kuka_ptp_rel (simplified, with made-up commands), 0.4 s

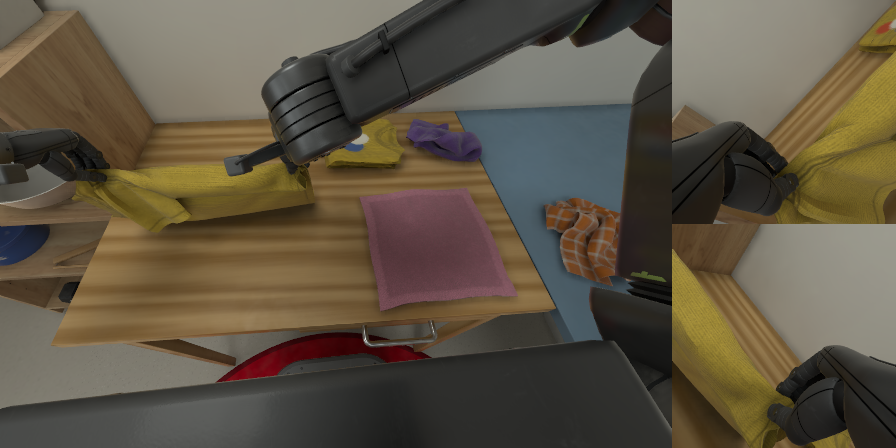R joints 125 18 -110 125 69 -67 100, 430 34 962, 9 2 -100, 97 24 9, 0, tips 16 38 102, 18 50 106, 6 47 105, -10 40 102, -24 42 92. L joints 123 94 -109 130 76 -65 32, 436 337 961, 9 -2 -100, -98 16 -9, 0, tips 18 -43 100, 16 -54 106, 3 -42 103, -10 -42 102, -24 -43 92. Torso joints 605. Base. Head -6 57. Camera 122 -5 1266, 54 -5 -84, -10 -100 0

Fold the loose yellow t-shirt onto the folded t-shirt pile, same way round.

R: PTP_REL {A1 3.52, A2 2.53, A3 2.97, A4 0.93, A5 3.67, A6 -1.30, A7 -2.55}
L: PTP_REL {A1 2.49, A2 -0.43, A3 4.26, A4 0.18, A5 4.54, A6 -3.22, A7 -1.48}
